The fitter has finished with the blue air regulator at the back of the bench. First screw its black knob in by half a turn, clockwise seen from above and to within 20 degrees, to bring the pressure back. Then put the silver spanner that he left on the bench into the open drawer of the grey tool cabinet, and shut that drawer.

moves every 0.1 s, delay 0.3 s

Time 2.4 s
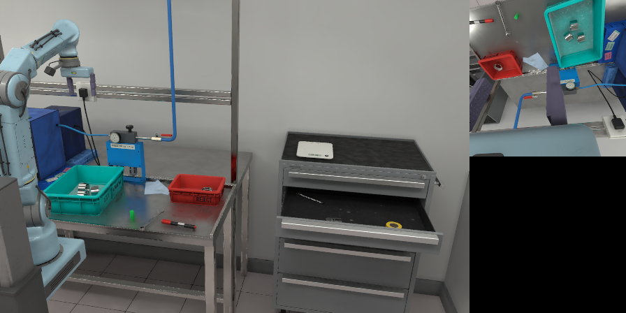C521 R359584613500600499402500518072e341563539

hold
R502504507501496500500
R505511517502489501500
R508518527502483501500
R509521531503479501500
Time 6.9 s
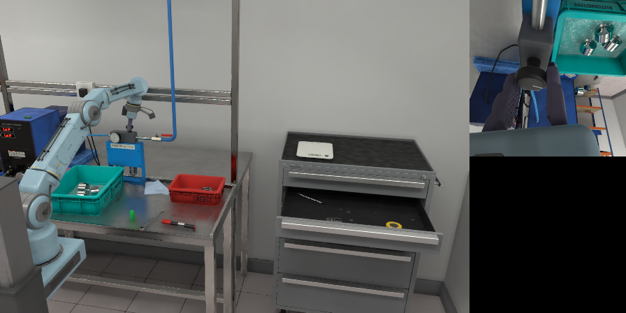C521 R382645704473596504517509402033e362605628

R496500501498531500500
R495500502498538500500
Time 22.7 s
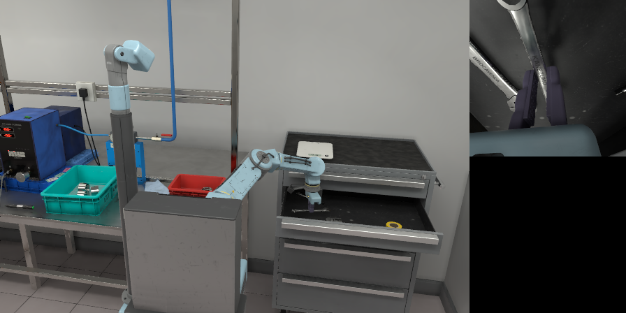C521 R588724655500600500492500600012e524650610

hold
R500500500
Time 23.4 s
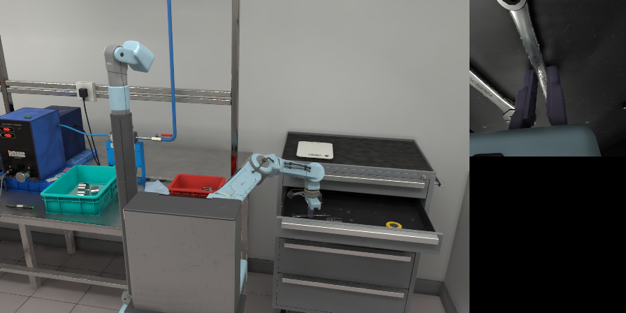C521 R588729655500600500492500600012e524654611

R500498500
R500487500501500500500
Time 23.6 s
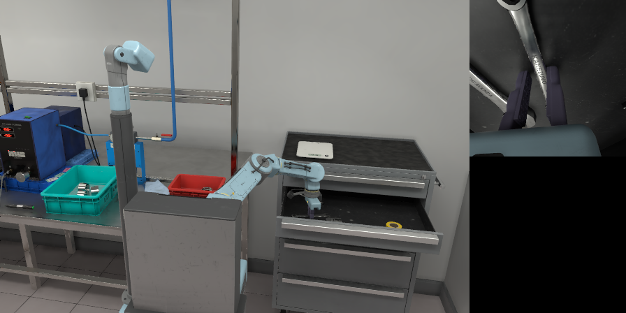C521 R588729655500600500492500600023e524654611

R499474500
R499461495503500499500
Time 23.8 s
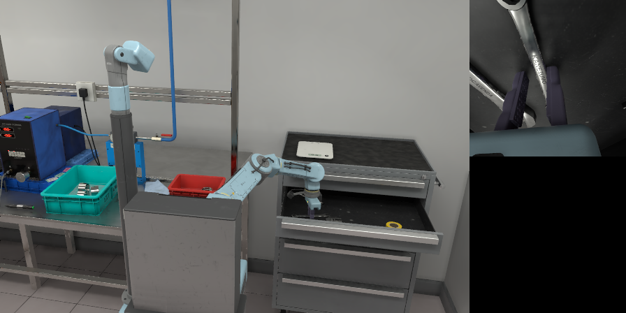C521 R588729655500600500492500600023e524654611

R499454489504500499500
R498453479506500499500
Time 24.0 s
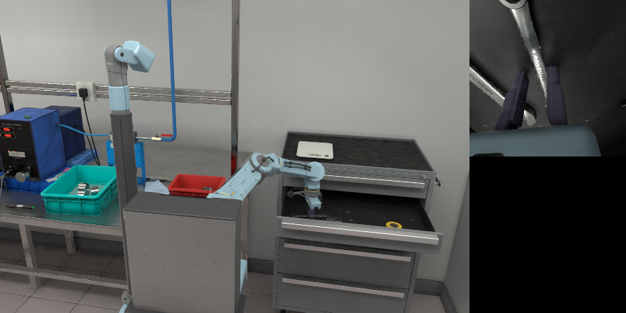C521 R588727655500600500492500600023e523652611

R498460470507500499500e480451491
R497472462509500498500
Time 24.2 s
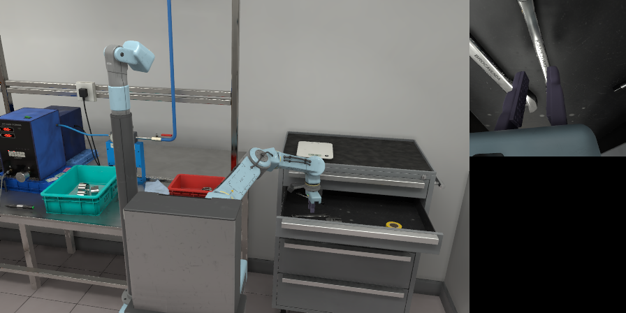C521 R588719655500600502492498600023e521646611

R496484458510500498500
R496493453512500498500
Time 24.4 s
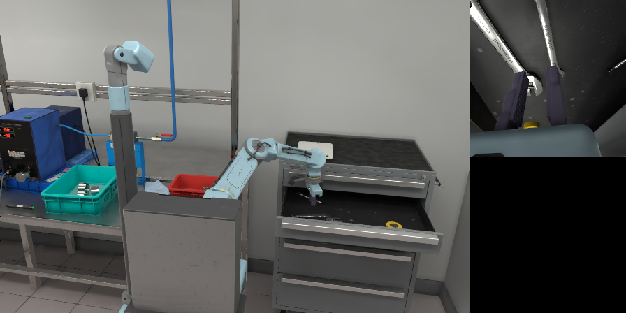C521 R587708651501600507492493599023e518635609

R496497449513500498500e500459475
R495498447513500498500
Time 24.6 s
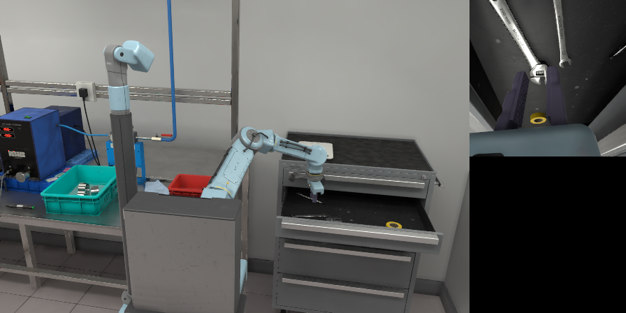C521 R586702642503599514492487599023e513624607

R495499448512500498500
R495499447512500498500e517469467
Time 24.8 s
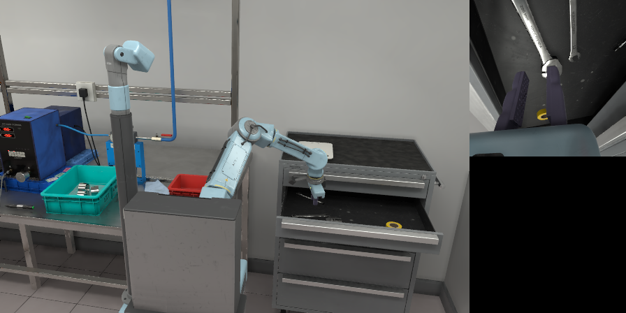C521 R585700633505597523492478597023e512614602

R495499447513500498500e520474466
R495502450513500498500e524483469
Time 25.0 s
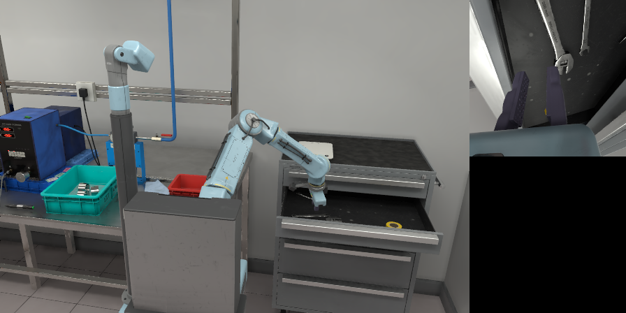C521 R584699621507594533491468594023e513605595

R496508452511500498500
R498520465507499498500
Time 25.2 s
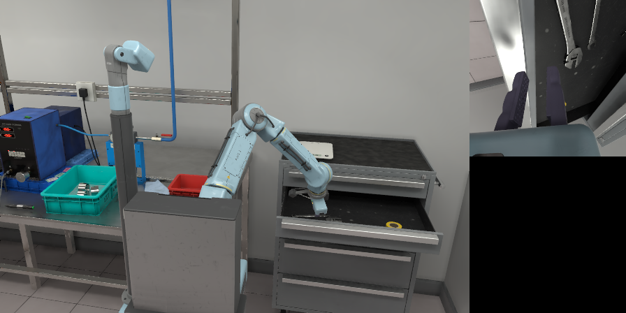C521 R582699609509591542491459591023e517598588

R499532484503499499500
R501534502
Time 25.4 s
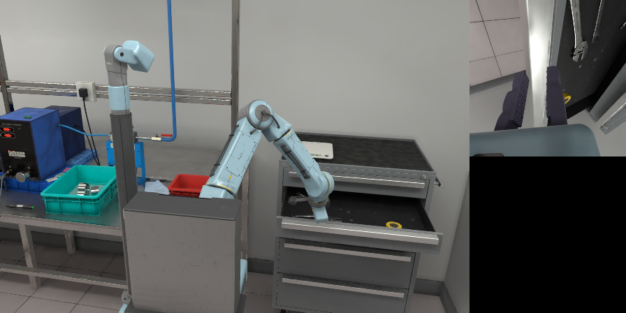C521 R581699598511586550490450586023e521594581

R503525512
R503515517
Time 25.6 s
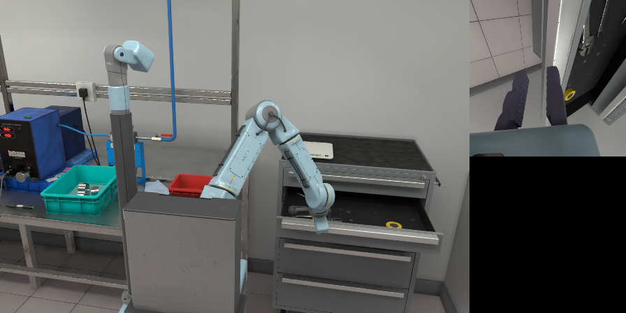C521 R580702590512582556489445583023e528595577

R503508521
R505503524
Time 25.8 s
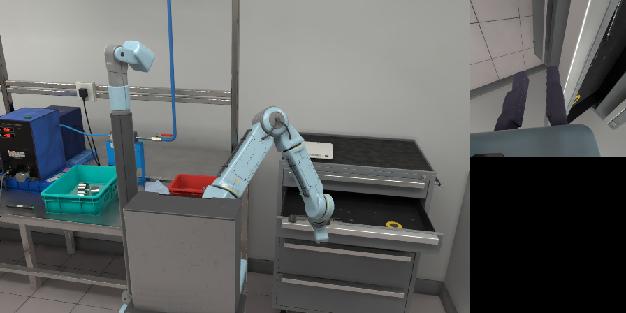C521 R580710590512582556489445583023e532601580

R505501528
R507499537
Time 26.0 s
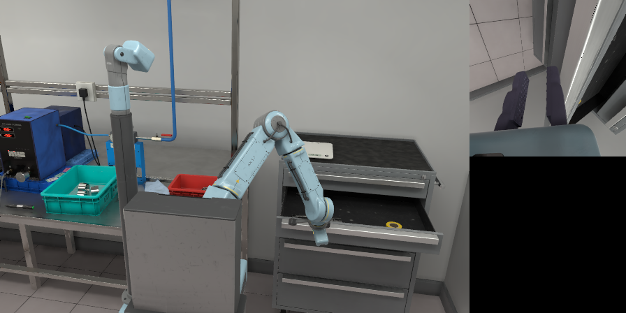C521 R581714593512582556489445583023e533604583

R509499547
R510499551
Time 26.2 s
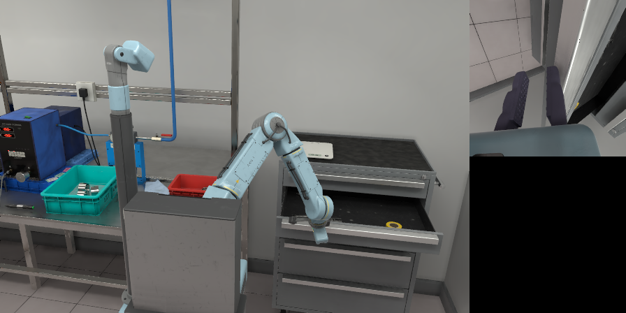C521 R582715598512582556489445583023e532606585

R510499553
R510499554
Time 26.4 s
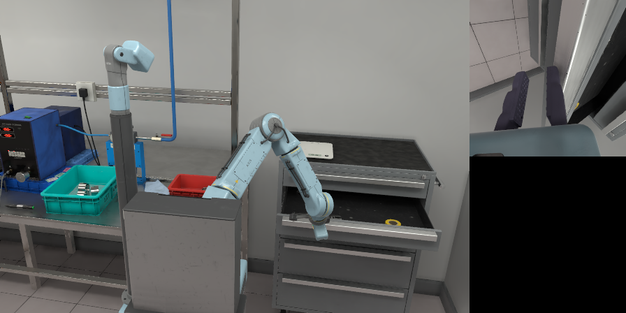C521 R584715605512582556489445583023e530607588

R510499554
R510498553
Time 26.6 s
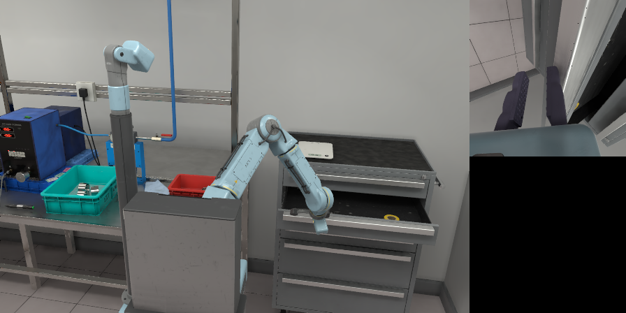C521 R586715616512582556489445583023e528610591

R510498553e495524516
R509499550e496526516
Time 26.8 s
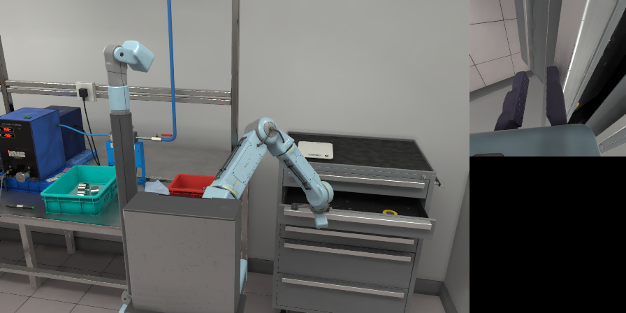C521 R589715627512582556489445583023e526614595

R509499548
R507499540
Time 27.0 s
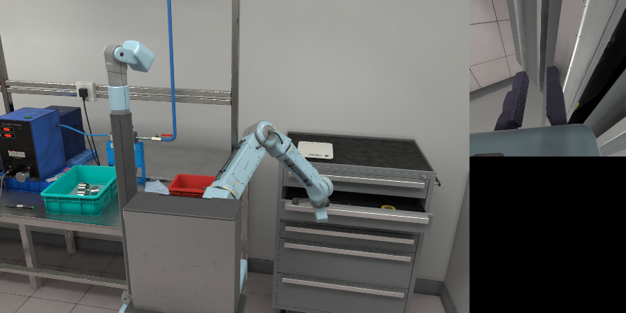C521 R591715638512582556489445583023e525618598

R505499531
R504499521
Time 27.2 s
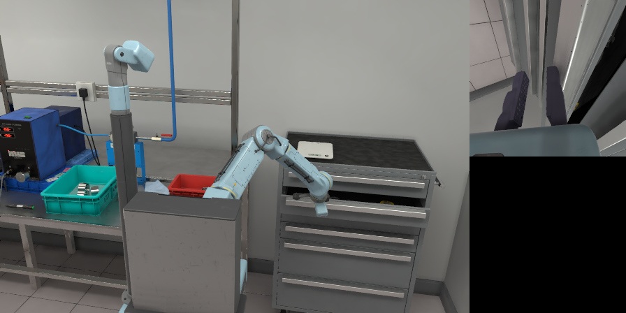C521 R593715649512582556489445583023e524624602

R503499518
R503500516
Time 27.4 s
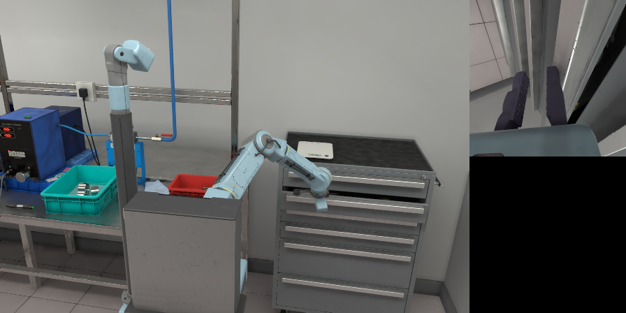C521 R595715658512582556489445583023e525629604

R503500515
R502500510
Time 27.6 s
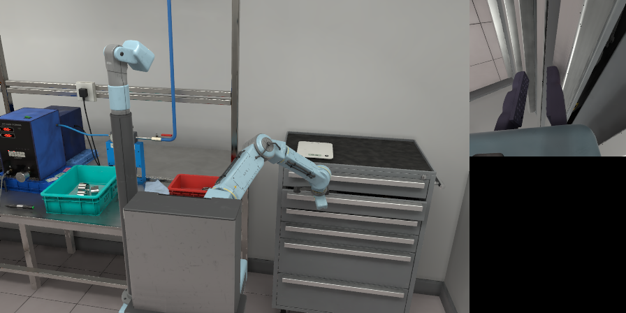C521 R596715663512582556489445583023e525633605

R501500503
hold
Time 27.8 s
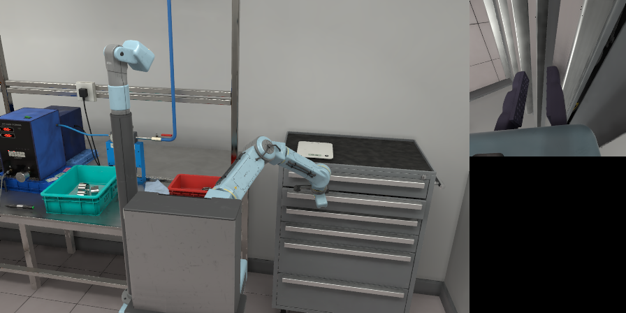C521 R597715667512582556489445583023e526635606

hold
hold
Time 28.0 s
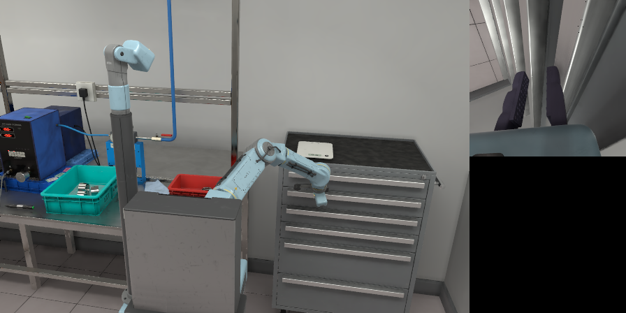C521 R597715669512582556489445583023e526637606

hold
hold
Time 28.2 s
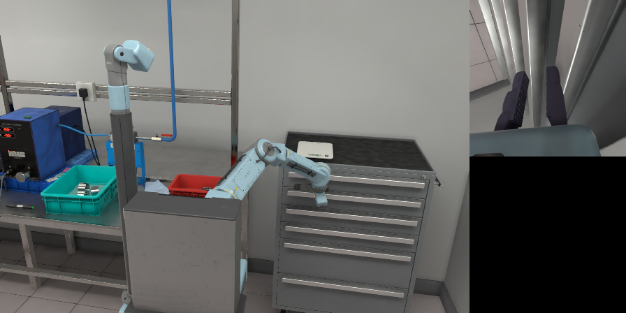C521 R598715669512582556489445583023e526637606

hold
hold
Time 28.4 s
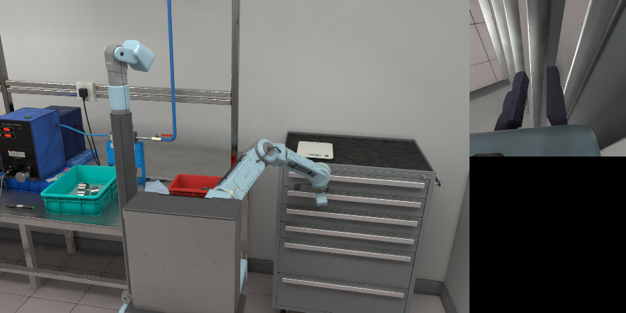C521 R598715669512582556489445583023e527637606

hold
R499497490500500500510
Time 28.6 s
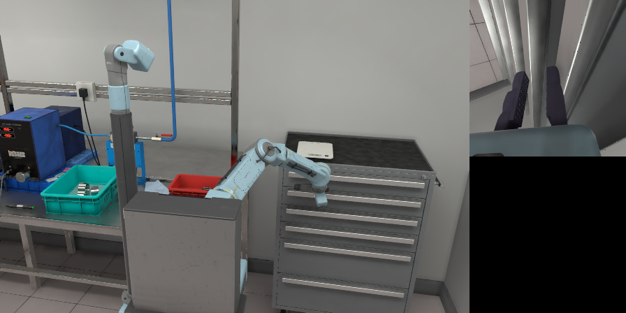C521 R598715669512582556489445583023e527637606

R497493479500500500527
R495489469e493473493
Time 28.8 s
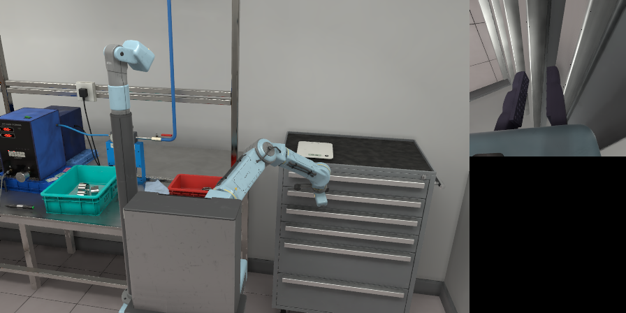C521 R598715669512582556489445583023e527637606

R493490464500500500529
R494490463
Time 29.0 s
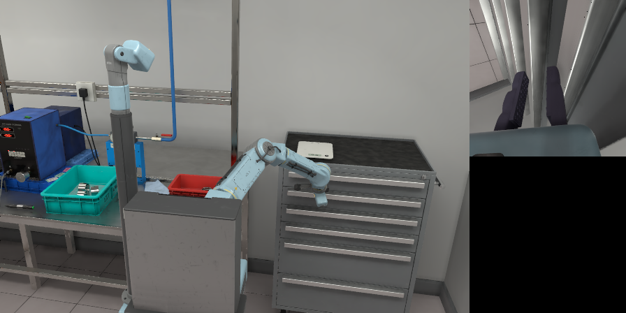C521 R597715668512582556489445583026e526636606

R495490466500500500510
R496492474
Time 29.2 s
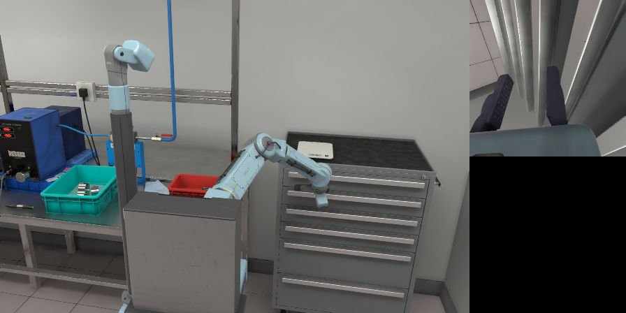C521 R596712661512582556489445583050e525630604

R497495483
R499498492
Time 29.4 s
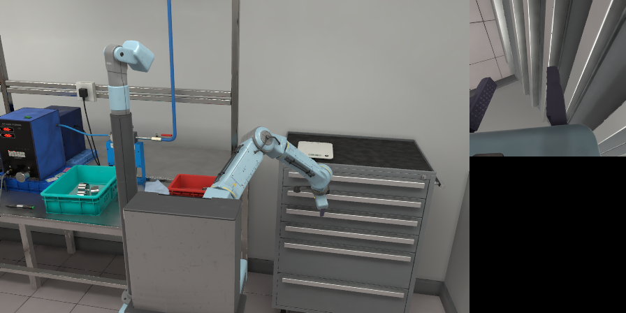C521 R594710653512582556489445583066e524623602

hold
R500500500
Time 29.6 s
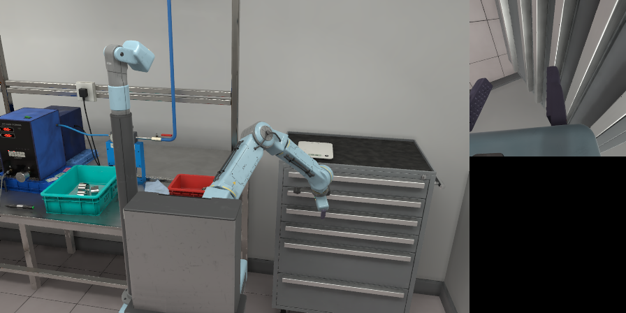C521 R593708647512582556489445583072e524618599

hold
hold
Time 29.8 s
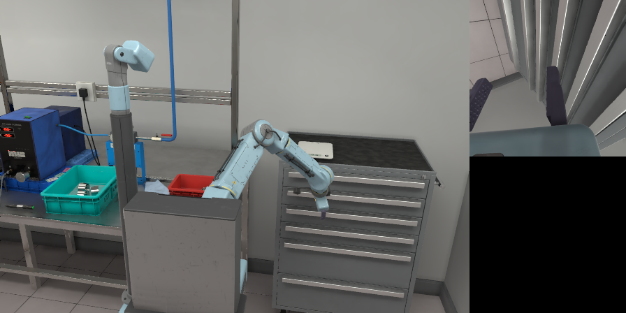C521 R593707645512582556489445583072e523617598

hold
hold
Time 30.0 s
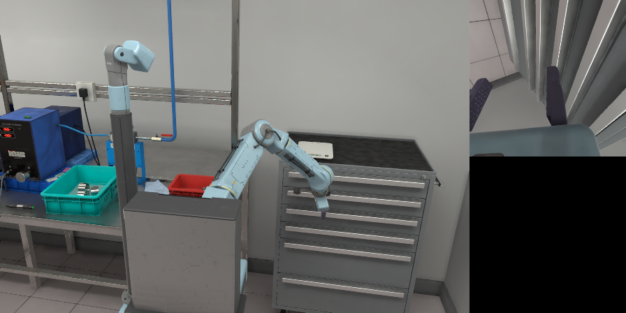C521 R593707645512582556489445583072e523617598

hold
hold
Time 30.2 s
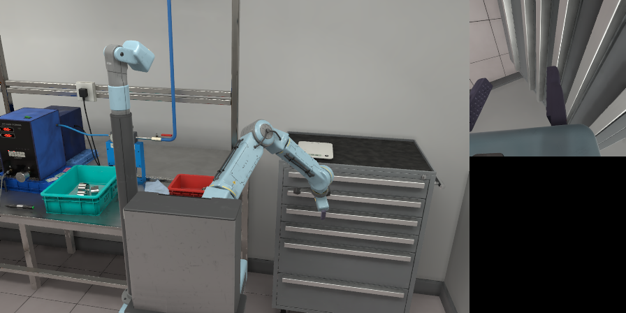C521 R593707645512582556489445583072e523617598

hold
hold
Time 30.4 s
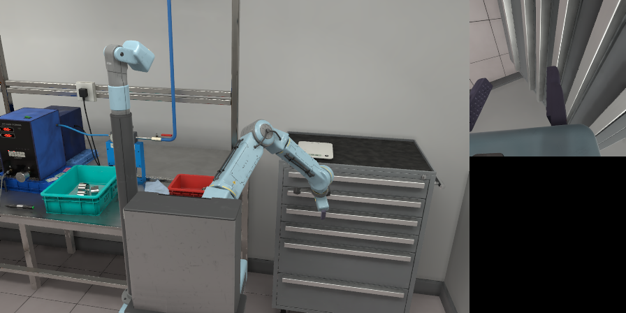C521 R593707645512582556489445583072e523617598

hold
hold
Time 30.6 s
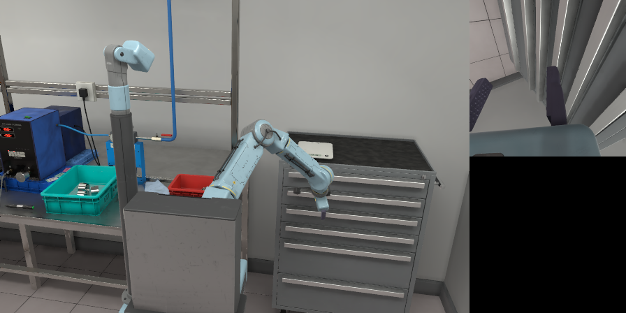C521 R593707645512582556489445583072e523617598

done
